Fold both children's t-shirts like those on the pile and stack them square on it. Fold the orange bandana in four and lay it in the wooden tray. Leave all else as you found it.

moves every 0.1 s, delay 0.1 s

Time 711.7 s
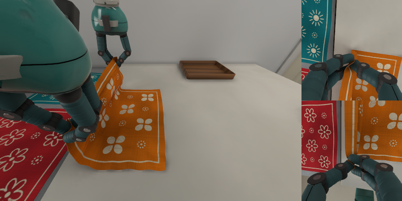C538 R473532274476596517597523507000t500496644i512502645m488505645e553449289 L476531339492598516600508505000t500505644i512496645m488495646e429441288 E500538

R520500499500500504500 L521500500502499506500e530498503
R521501499499499504500 L522502500502500506500
R521504499498499504500 L522504499502500506500
R522507499498500505500e532506498 L522506499502500505500
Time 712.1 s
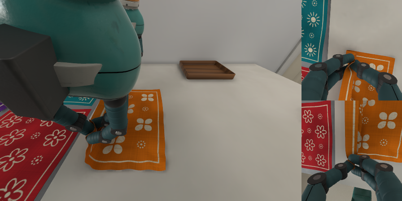C538 R481532273471594517596529507000t500496644i512502645m488505645e562450289 L484532338483597518599516505000t500505644i512496645m488495646e439441289 E500538

R522508499498500505500 L522507500502500505500
R521509498498499505500 L522509500502499506500
R520511498498499505500 L521511499501499506500
R519512499499499505500 L519512500501500505500
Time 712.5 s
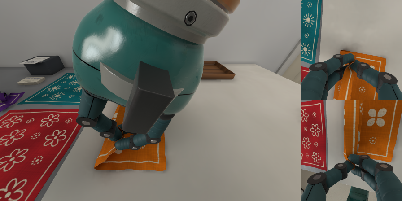C538 R491536273462592514593537507000t500496644i512502645m488505645e580455287 L495536337474594521597525507000t500505644i512496645m488495646e456447289 E500538

R517513499499499504500 L517513500502500504500
R515514499499500504500 L515514500502500504500
R513513499499500504500 L513513500501500504500
R511513499499500503500e517510493 L512513500501500503500
